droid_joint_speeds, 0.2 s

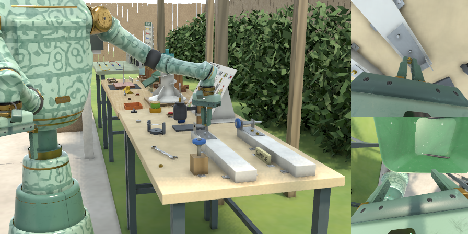R joints 34 -16 35 102 78 158 70, 429 -340 155, 0 0 -100, 0 -100 0, 110. L joints 12 56 -10 83 89 -104 130, 382 525 90, 0 1 -100, -99 -13 0, 12. Torso joints 426. Base. Camera 1473 -839 511, -66 72 -22, 73 68 0

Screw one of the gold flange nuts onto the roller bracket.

[0.00, 0.00, 0.00, 0.00, 0.00, 0.00, 0.00, 0.00, -0.01, -0.01, 0.00, -0.01, -0.02, 0.02, -0.01, 0.93, 0.000, 0.000, 0.000, 0.00]
